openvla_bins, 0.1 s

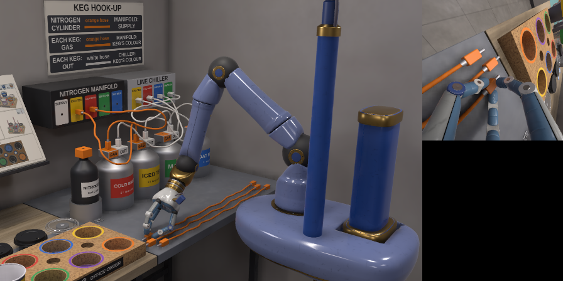R -187 283 1567, -44 81 -38, -90 -43 11, 16, tips 0 -16 146, 13 8 146, -14 9 147. Base. Camera 702, 2 -97 -26

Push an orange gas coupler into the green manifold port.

128 128 128 128 128 128 0 128 128 128 128 128 128 128 128 128 128 128 128
